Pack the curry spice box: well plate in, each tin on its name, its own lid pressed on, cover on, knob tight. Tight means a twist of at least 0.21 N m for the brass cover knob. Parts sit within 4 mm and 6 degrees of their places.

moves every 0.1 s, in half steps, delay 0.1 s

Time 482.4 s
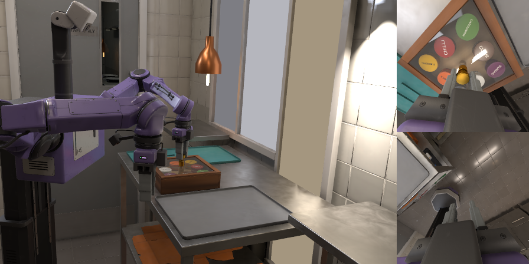C514 R472599468500600500491500400032e393548442 L489620625500600500451500413030e437546687

L499500501500578500500e502524509
L499500501500606500500
L499500501500628500500
L500500500500636500500
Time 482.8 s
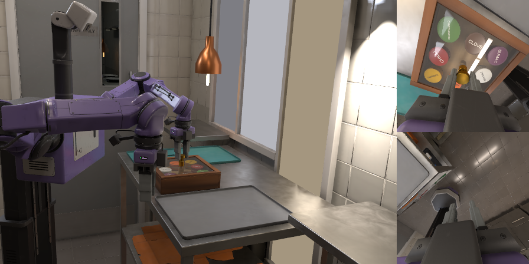C514 R473599468500600500491500400032e393548442 L489620625500600500415500447030e437549689

L501500501500640500500e504530510
L501500501500640500500
L501500501500640500500
L501500501500640500500
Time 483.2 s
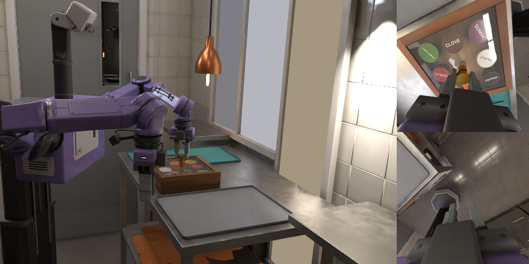C514 R472599468500600500491500400032e393548442 L489620625500600500407500536030e438555690

L501500501500640500500
L501500501500634500500
L501500501500608500500
L501500501500580500500e501516504
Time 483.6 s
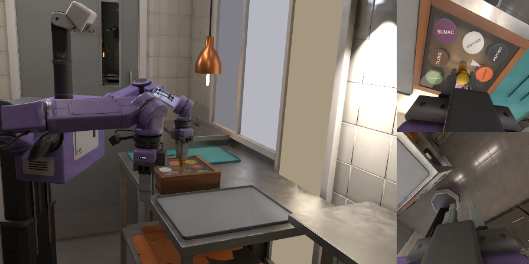C514 R472599468500600500491500400032e393548442 L489620625500600500453500588030e438557691

L501500501500558500500
L501500501500548500500
L501500501500546500500
L501500501500550500500
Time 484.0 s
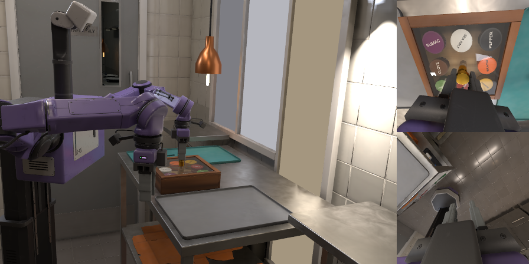C514 R472599468500600500491500400032e393548442 L489620625500600500488500599030e438559691

L501500501500576500500
L501500501500606500500
L501500501500630500500
L503500500500630500500
